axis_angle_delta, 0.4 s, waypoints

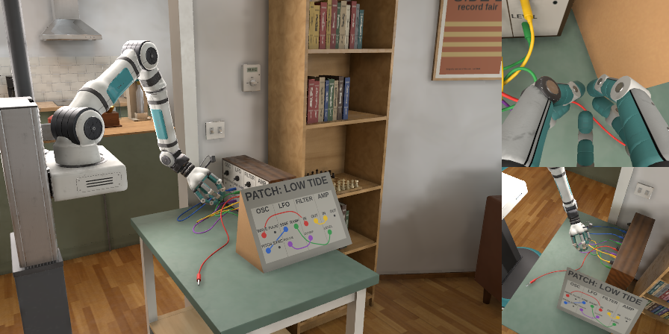R 570 115 179, 60 -49 -63, -78 -55 -31, 22, tips 0 -14 147, 15 -5 147, 9 13 147, -16 22 147, -25 -8 146. Base. Camera -113 -1311 735, 48 83 -27, 86 -50 -1

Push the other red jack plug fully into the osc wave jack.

position: -6.0 -8.9 -3.0; rotation: 0.07 0.08 -0.99 26.0; gripper: 2.2; thumb: 0.0 0.0 0.0; index: 0.0 0.0 0.0; middle: 0.0 -0.1 0.0; ring: 0.1 0.0 0.0; little: 0.0 0.0 0.0
base: 0.0 0.0 0.0
